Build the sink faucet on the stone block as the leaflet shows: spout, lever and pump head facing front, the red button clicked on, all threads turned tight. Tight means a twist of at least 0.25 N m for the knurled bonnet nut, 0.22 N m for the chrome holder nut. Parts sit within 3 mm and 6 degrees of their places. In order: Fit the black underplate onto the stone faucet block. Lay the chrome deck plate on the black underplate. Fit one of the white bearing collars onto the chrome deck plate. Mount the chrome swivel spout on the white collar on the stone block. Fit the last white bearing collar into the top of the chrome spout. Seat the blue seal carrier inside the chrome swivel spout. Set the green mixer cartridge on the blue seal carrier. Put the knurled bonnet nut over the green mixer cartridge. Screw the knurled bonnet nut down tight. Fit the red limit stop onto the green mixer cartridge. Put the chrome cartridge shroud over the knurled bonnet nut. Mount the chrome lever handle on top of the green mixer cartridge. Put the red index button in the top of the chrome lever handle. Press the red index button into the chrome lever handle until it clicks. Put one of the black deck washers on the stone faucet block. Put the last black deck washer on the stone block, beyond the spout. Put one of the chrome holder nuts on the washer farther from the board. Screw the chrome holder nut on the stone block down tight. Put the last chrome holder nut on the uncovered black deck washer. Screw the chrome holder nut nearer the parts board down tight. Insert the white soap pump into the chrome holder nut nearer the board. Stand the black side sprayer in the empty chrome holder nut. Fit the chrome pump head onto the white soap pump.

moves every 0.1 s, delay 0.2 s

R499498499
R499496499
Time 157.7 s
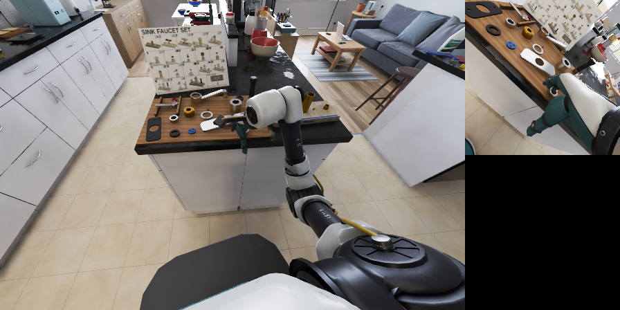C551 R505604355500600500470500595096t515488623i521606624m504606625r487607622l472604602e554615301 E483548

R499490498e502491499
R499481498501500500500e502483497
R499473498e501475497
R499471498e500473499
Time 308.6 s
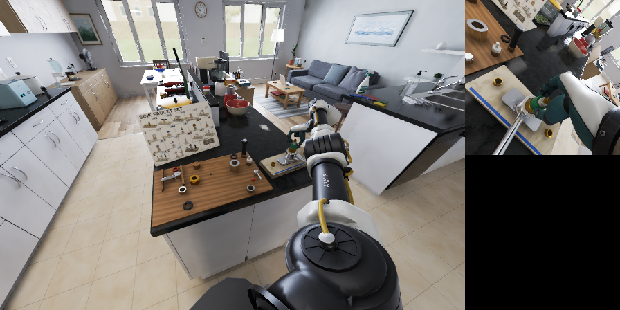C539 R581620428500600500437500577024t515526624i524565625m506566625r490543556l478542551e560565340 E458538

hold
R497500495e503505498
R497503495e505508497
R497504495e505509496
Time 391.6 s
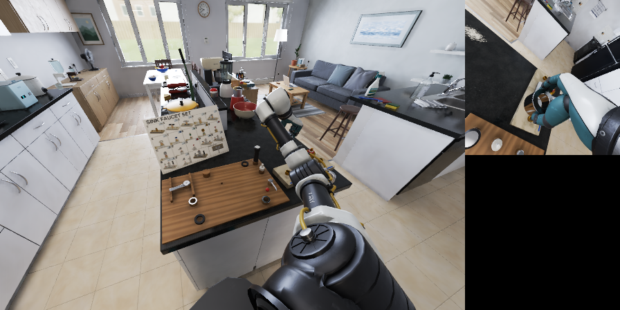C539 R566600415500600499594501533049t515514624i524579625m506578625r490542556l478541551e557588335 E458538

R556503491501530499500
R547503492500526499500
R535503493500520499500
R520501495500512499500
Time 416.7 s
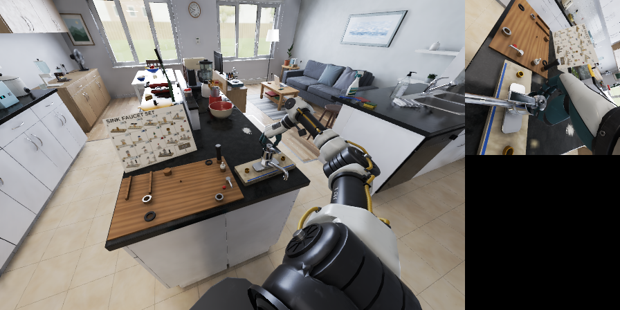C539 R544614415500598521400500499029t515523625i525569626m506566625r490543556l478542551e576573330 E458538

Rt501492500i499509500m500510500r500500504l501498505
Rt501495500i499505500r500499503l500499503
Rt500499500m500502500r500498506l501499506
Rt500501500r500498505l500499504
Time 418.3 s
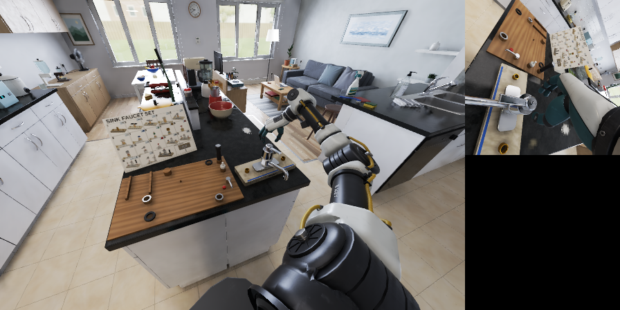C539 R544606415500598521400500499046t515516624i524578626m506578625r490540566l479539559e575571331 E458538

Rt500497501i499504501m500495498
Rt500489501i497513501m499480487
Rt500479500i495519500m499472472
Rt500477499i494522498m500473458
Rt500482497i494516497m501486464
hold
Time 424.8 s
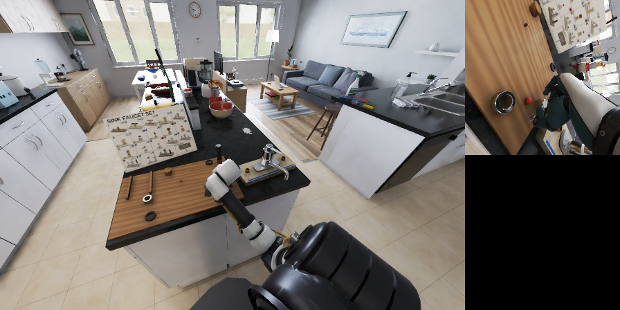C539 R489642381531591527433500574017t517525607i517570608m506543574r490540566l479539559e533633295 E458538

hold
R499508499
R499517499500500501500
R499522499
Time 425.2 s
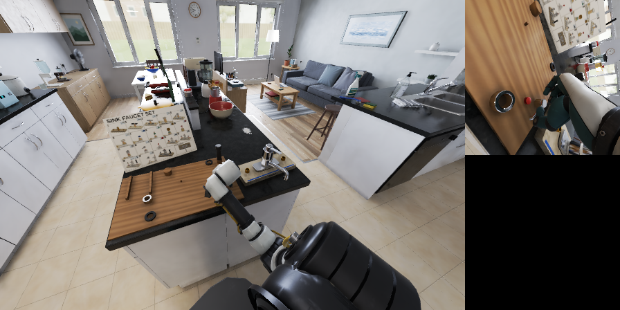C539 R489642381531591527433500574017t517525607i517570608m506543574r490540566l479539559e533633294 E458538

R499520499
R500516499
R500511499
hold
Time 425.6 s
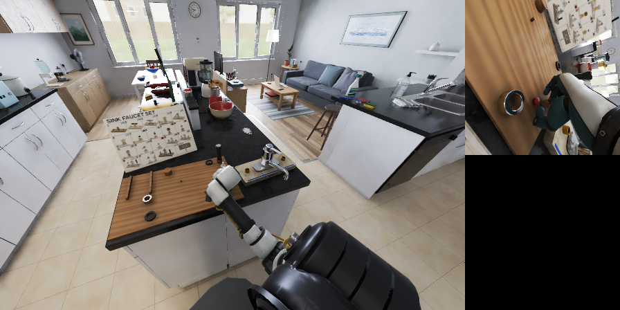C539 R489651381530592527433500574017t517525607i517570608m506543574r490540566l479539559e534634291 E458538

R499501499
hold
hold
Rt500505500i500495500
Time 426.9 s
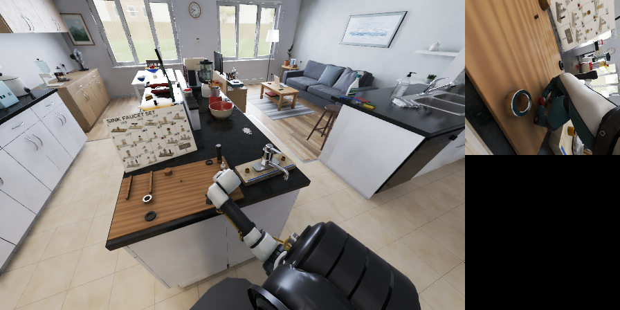C539 R488653381529592527433499574010t517526607i518560607m506543574r490540566l479539559e534634290 E458538

Ri500496501
Ri500496501
Rt500501500i500499500
Rt500504499i500498499m500500499r500500498l500500499
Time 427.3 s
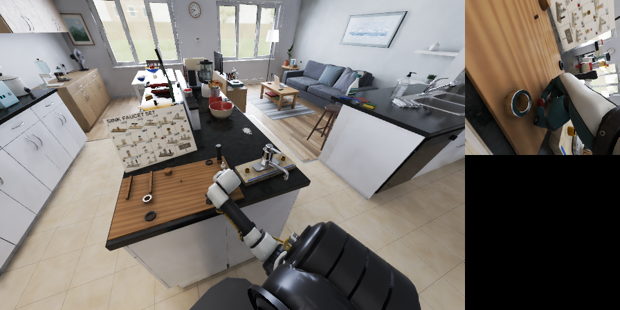C539 R488653381529592528433499574009t517526607i518557608m506543574r490540566l479539559e534634290 E458538

Rt501506498i501497498m500500497r500500497l500500497
hold
Rt500504498i501495498m500500497r500500497l501500497
R500500499m500500497r500500497
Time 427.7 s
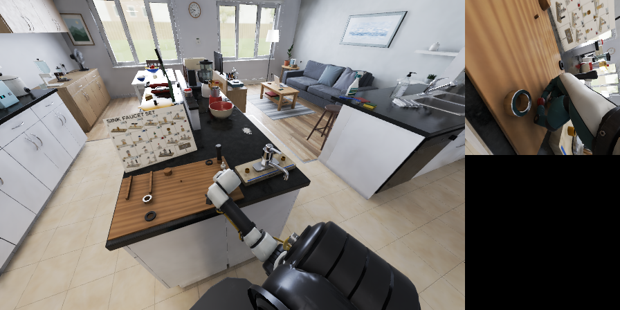C539 R488653381530592527433499574006t518529606i519557607m506544572r490540564l479539558e534634290 E458538

Rm500500497l501501498
Rm500500497r500500497l500500498
hold
R500498499m500500497r500501497l500500498
R500487499
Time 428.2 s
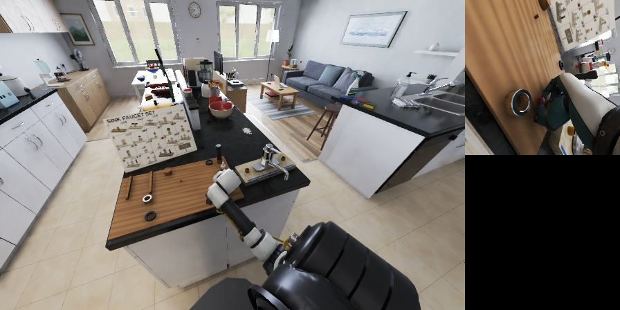C538 R489653381530592527433499574006t518530606i519557608m506544568r490540560l479540554e535634290 E458538

R500474500m500500497r500501498l500501498
R499464500t500500499i501495498m500501498r500501499
R499460499i500496498m500501500r500502500l500501500
R499459499m500500502r500501501l500500502
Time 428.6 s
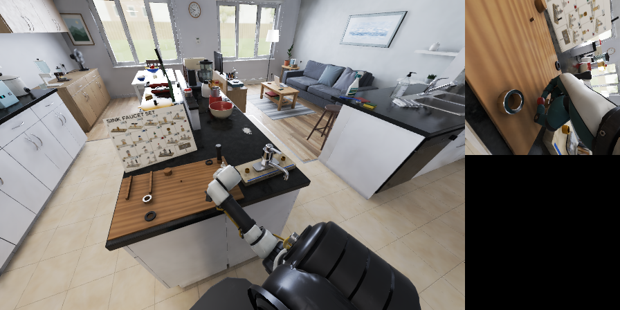C539 R489647381530591527433500574006t518530606i519557608m506544565r490541558l479540552e534634292 E458538

R499460499m500500503r500500502
R499459499t499501500i501496498
R501459500500501500500
R505458503500503500500
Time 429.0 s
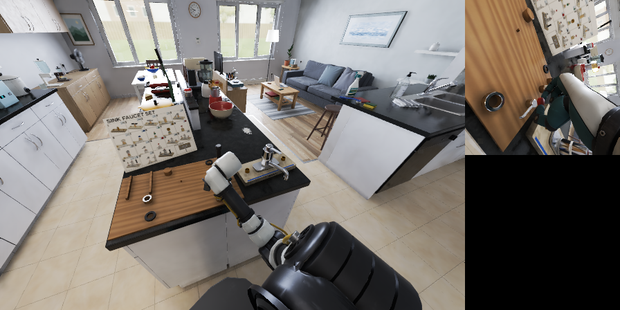C539 R489632381530591527433500574007t518529606i518557608m506544566r490542559l478540554e532631299 E458538

R510458506500506500500
R521463513500511500500
R532470520500516500500
R542482526499521500500
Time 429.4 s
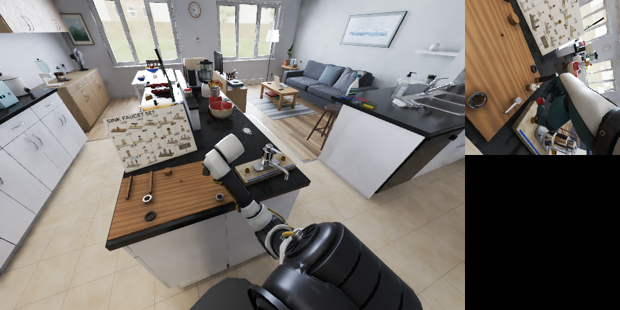C539 R492615383531592526437499578007t517529607i519557608m506544567r490542559l478540554e530626309 E458538

R548491529500523500500
R550496531500524500500
R550498531501525500500
R550498531501525500500
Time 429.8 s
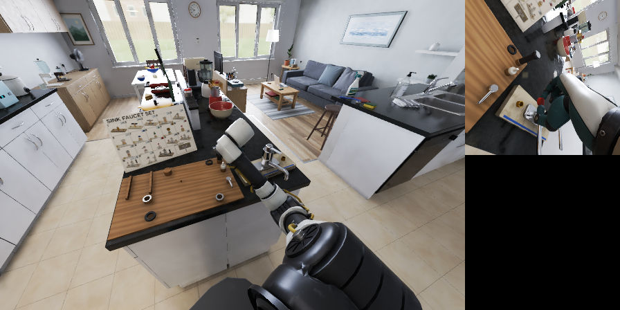C539 R512609395537592513467500594007t517529607i519557608m506544567r490542559l478540554e547612322 E458538

R551498531501525499500
R550498531500525499500t500502499i501495498
R547499529500523500500m500500499
R538498523501519499500t500503498i501494497m500500498r499501499l501501499
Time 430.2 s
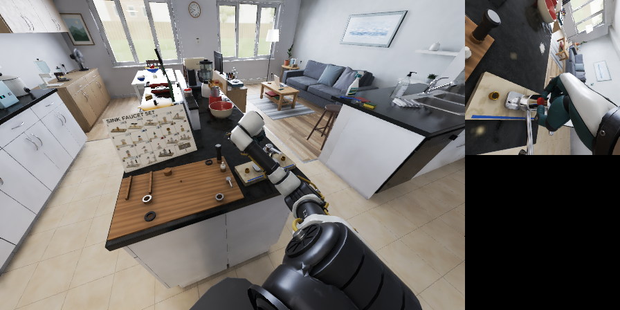C539 R531609406540592501498500600007t517529607i519557608m506544567r490542559l478540554e554605326 E458538

R527498516501513499500m500500497r499501498l500501498
R514498508501507499500
Rm500501498r500501498
Ri500495497
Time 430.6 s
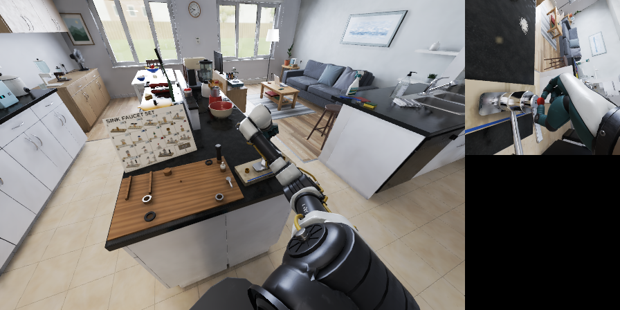C539 R545609415539592491522500598006t517529607i519557608m506544565r490542558l478541552e553600330 E458538

Rt500500499i500496498m500500501
Rm500499502r500499501l501499501
R499501498m500499503r500499502l501499502
R499505497m500499503r500499503
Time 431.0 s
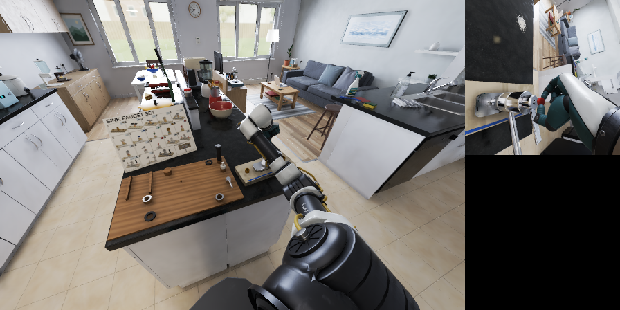C539 R546609415539592491523499597007t517529607i518557608m506545564r490543557l478541552e552600331 E458538

R499508497
R500507498
R500504499
hold
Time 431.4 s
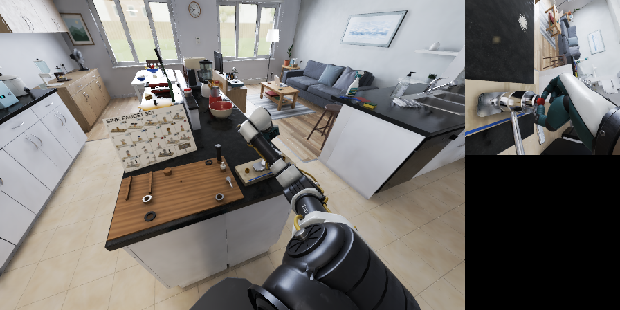C539 R546612415539592492523499597006t517528606i518557608m506543567r490542560l479540554e553601329 E458538

hold
Ri501497499l500500501
Ri500499500l500500501
Rt500499500i500501500l500500499
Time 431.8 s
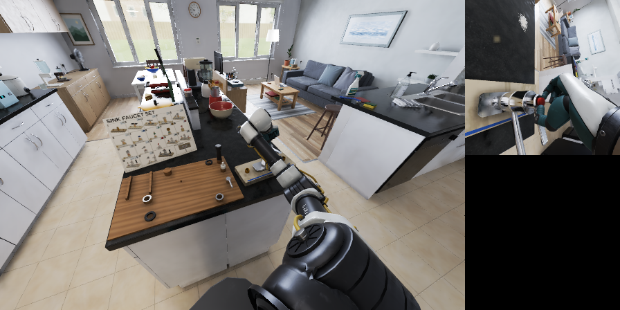C539 R546613415539592492523499597006t517528606i519557608m506543567r490542560l479540554e553601329 E458538

Rt499496500i499503500l500500499
Rt499494500i499505500
Rt500494500i499510500m500500502r500500502l501499502
Rt500499500i499508500m500500505r500498503l501499504
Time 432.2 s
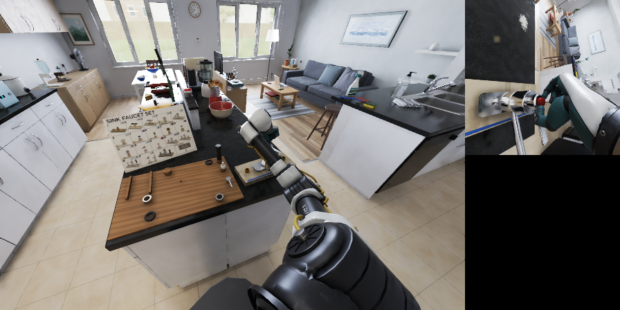C539 R546613415539592491523499597010t517526606i518559608m506544567r490542560l478540554e553601329 E458538

Rt501504500m500500505r500499504
R499497498500500501500i500501500m500500504r500499503l500500504
R500496498501503503500r500500502l500500502
R501495499503507506500r500500502
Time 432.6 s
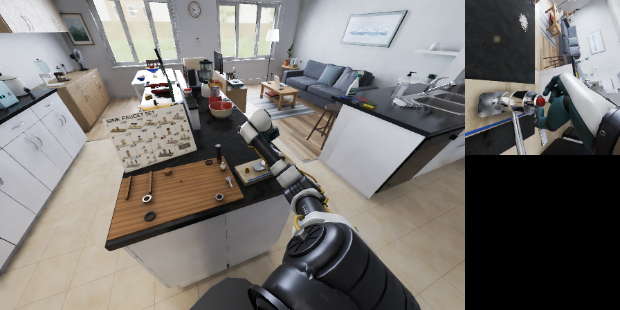C539 R546613415539592491523499597015t517525606i517567608m506543572r490540564l479539557e553601329 E458538

R501493499504510510500m500500501l500500501
R501491499505512513500
R500491498505513513500
R500491498505513513500
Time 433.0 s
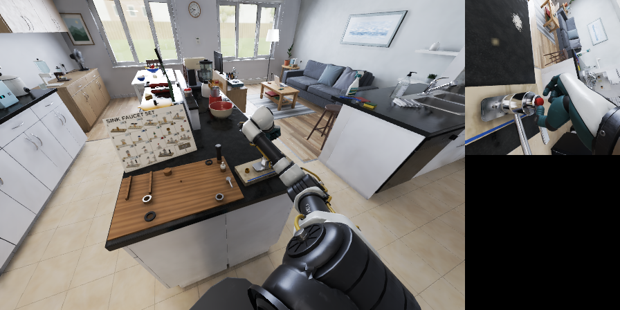C539 R546612415528596492533499595013t517527606i517567608m506543574r490540566l478539559e556599329 E458538

R500493498504511510500
R501494498503508507500
R499496499501504504500
R499497499
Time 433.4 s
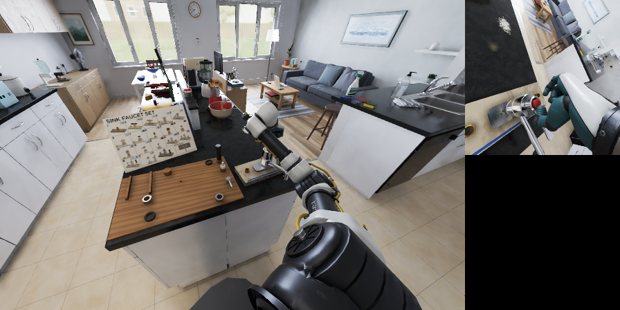C539 R545610415512599494548499588013t517527606i517567608m506543574r490541566l478539560e561595330 E458538

hold
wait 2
Rt500505500i500495500
hold
Ri500495500
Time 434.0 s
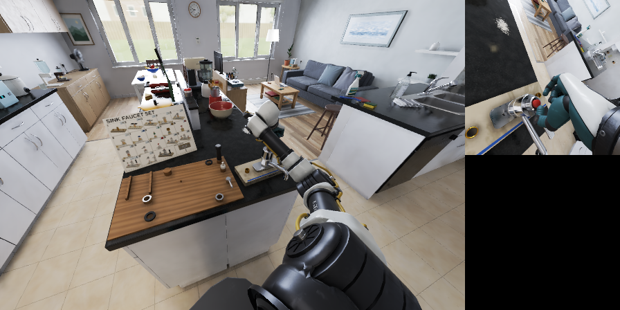C539 R545609415509599495550500587013t517527606i517567608m506543574r490541566l478539560e562594330 E458538

Ri501495500
Rt500501500i501495500
Rt500497500i501495500
Rt500496500i500495500
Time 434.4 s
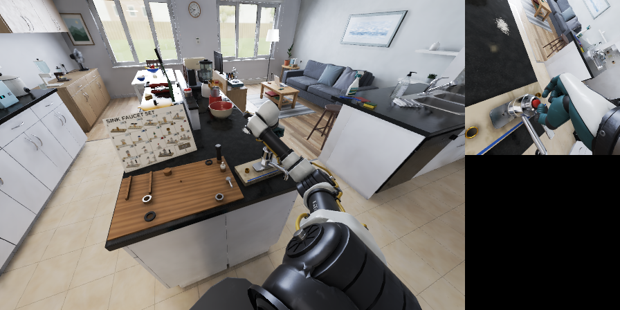C539 R545609415509599495550500587006t517532606i518562608m506543574r490541566l478539560e562594330 E458538

Ri500495500
Ri500495500
Rt500502500i500499499
Rt500508497i501495496m500500498r500500498l501500498
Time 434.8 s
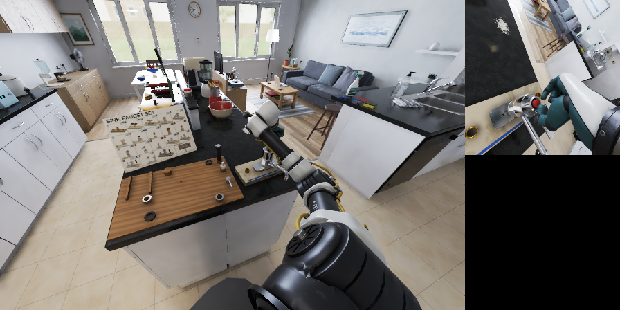C539 R545609415509599495550500587005t517529606i519555608m506543574r490541566l478539560e562594330 E458538

Rt500505500i500497500m500501500r500499500l501500500
Rt500504501i500498501m500500501r500500501
Rt500503502r500500501l500500501
Rt500504500
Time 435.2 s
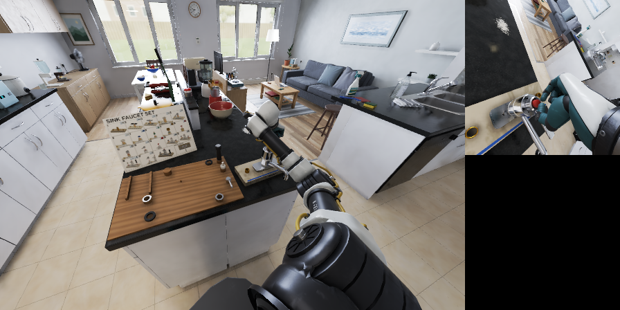C539 R545609415509599495550500587000t517534605i519551606m506543573r490540565l479539559e562594330 E458538

Rt500505500
R500500499t500505500
R500504499t500505500
R500506499t501502498i501497498
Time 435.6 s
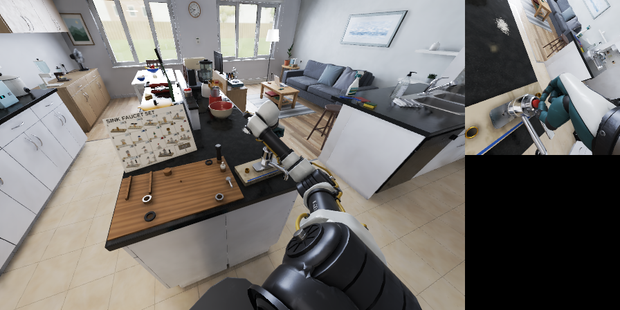C539 R545609415509599495550500587000t517538607i519551608m507543574r490540566l479539560e562594330 E458538

R500505498t501502498m500500497r500500498l500500498
R499505498t501504497i501494497r500500497
R499506498500500500500t501511494i502489494m500500497r500500497l501500497
R499508499t502516490i503484490m500500497r500500497
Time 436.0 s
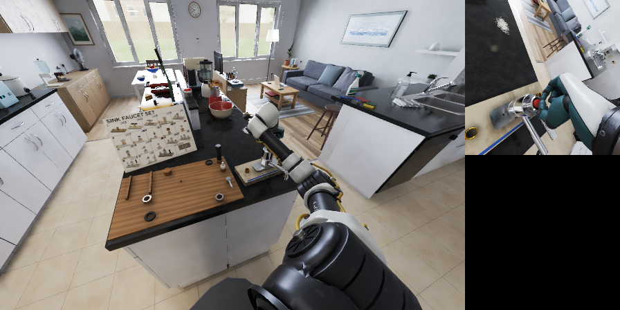C539 R545611415509599495550500587000t518540606i520552607m507543574r490540566l479539559e563594329 E458538

R499509498m500500497r500500497l501501497
R499510498i503485491m500500497r500500497
Rm500500497r500500497l500500498
R499510499m500500497r500501497l500500498
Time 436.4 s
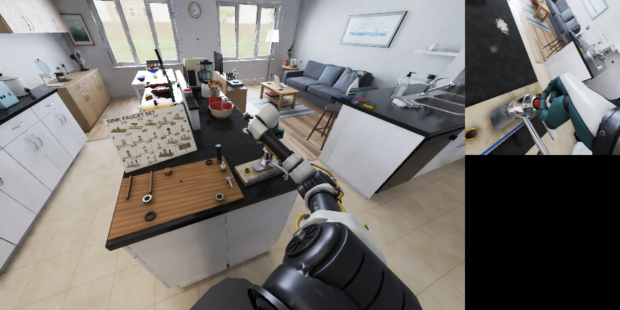C538 R545611416509600496550499587000t518540605i520551606m507543570r490540562l479539556e563595330 E458538

Rm500500497l500500498
Rm500500497r500501498l500501498
R499509499r500501498l500501498
R499504499m500501498
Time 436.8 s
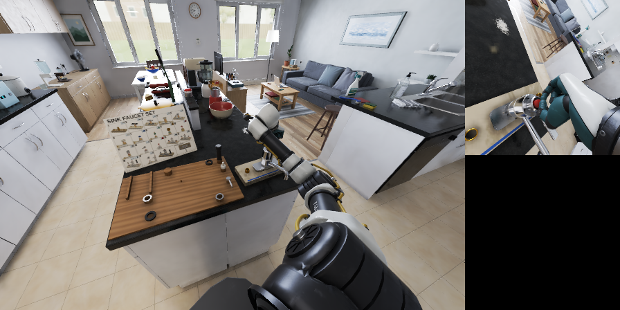C538 R546611416509600496550499587000t518540605i520551606m507543566r490541558l479540553e563595330 E458538

R499499498r499501499l500501499
R499493498499500500500m500501499r499501499
R499489498
Ri503486490r500501499
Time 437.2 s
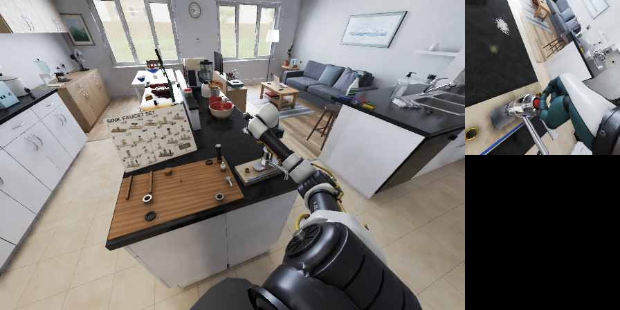C539 R546611416509599495550500587000t518540605i520550607m507544563r490542556l478541551e563594330 E458538

R498494497t502517489
R499497498r500501500
hold
Rt503517489
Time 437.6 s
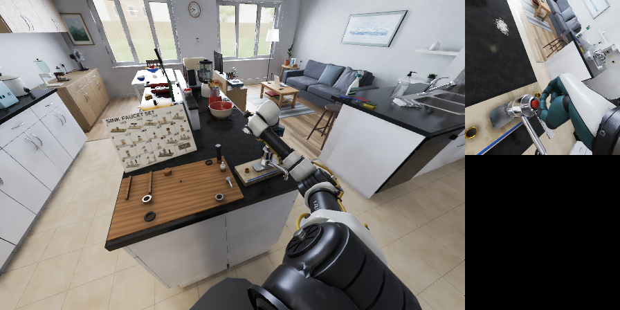C539 R545608415509599495550500587000t517540606i520550607m507545563r490543556l478542551e563593330 E458538

hold
R499499499t502513492i502489492m500501498r500501498l500501498
R499502499t501508495i501494495m500501497
R499506499t500502498i500499499r500501498
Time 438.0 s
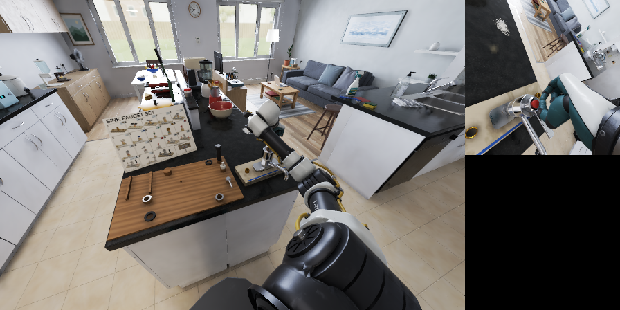C539 R545608415509599495550500587000t517540606i520550607m507545563r490543556l478542551e563593330 E458538

R500507499t500500499i499501500m500500501r500500501l500500501
R500506499i498501500m500499504r500499503l501499503
R500504499m500499505r500498504l501498504
R499506498t501507497i501494497m500499505r500498504
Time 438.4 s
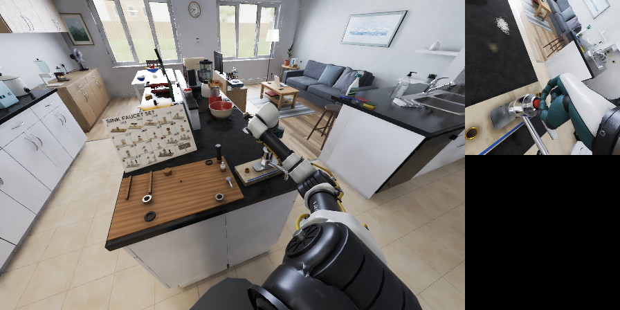C539 R545611415509599495550500587000t517540605i520551607m507545561r490544555l478543550e563594329 E458538

R499507499t502513493i502489493m500499502r500499502
R499509499t503516491i503486491m500500499r500500499l500500499
R500509499r500501498
Rm500501498l500501498
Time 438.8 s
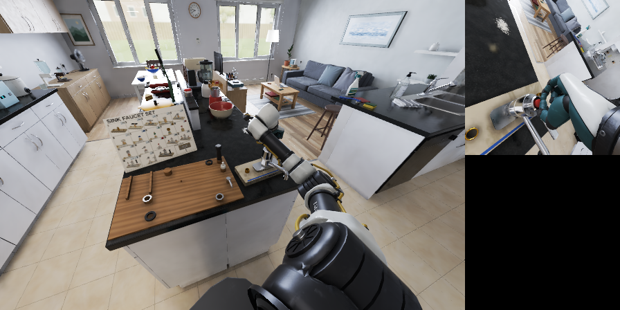C538 R545611416509600496550499587000t517540604i520550605m507544566r490542559l478541553e563595330 E458538

Ri503486492m500501498r500501498
Rt504516492
hold
R500506499
R500500499
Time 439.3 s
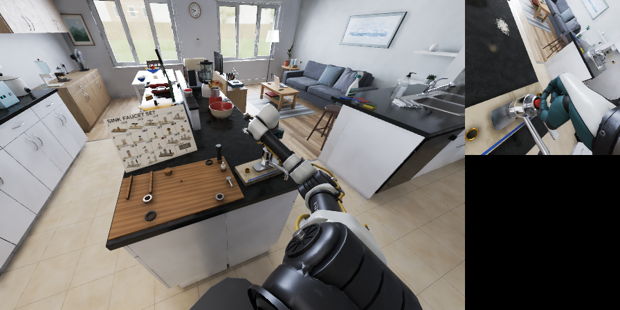C538 R546611416509600496550499587000t516540604i520551605m507545563r490543556l478542551e564594330 E458538

R500495499
R500490498i503486491
R499488498
Rt504516490
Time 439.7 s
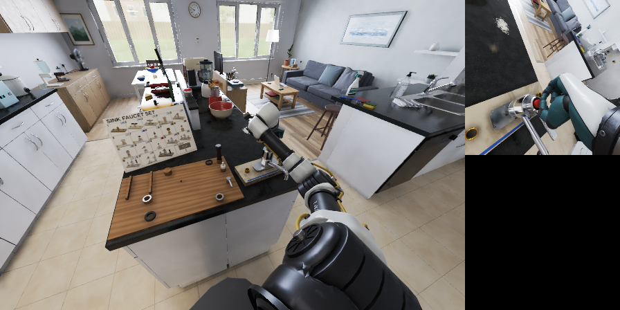C539 R546610415509599495550500586000t516541606i520550607m507545563r490543556l478542551e563594329 E458538

hold
hold
hold
R500498507500494499500i503485489
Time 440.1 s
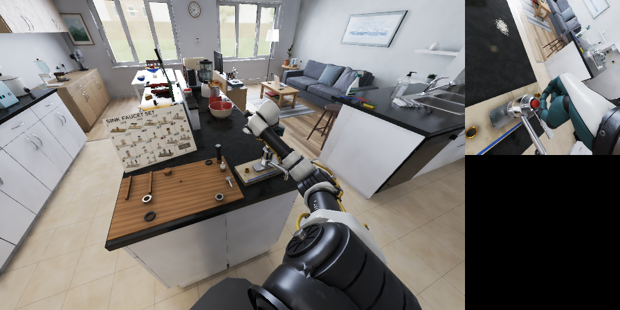C539 R545608415509599495550500587000t516541606i519550607m507545563r490543556l478542551e562593330 E458538

R500498516500486499500t504514491i503487491m500500499r499501499l500501499
R500498526500479498500t503509494i502492494m500501497r499501498l500501498
R501498531500474497500t502504497i501496497
R503499532499471497500t501500499i500500499
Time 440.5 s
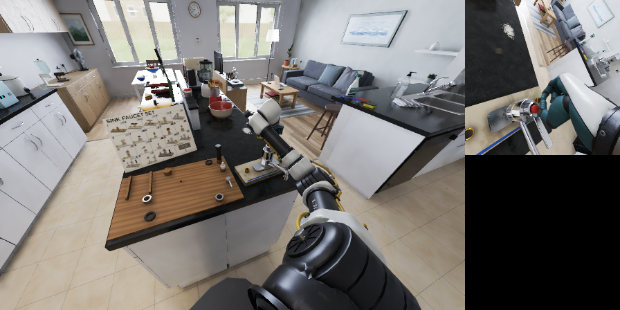C539 R545608420511599496539500592000t516541606i519550607m507545562r490543556l478542551e561593331 E458538

R507500530500470497500t501500499m500499503r500499502l501499502
R517504520501470497500t501500499m500498505r500499504l501498503
R528508510502470497500i501500500m500498506r500498504l501498504
R536510503501470497500r500499503l501499503
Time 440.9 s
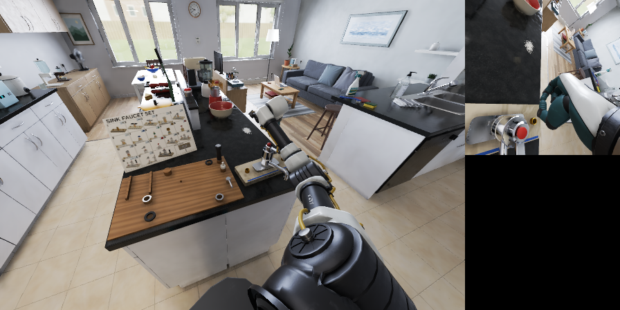C539 R548609432515599499500501600000t517540605i519551607m507545562r490543555l478542550e556590334 E458538

R535510500501472498500m500500503r500499502
R528508500502478498500i500499500l501500501
R519505499502485499500t501507496i501493496r500500501l501500501
R510502499501492499500t502513493i502488492
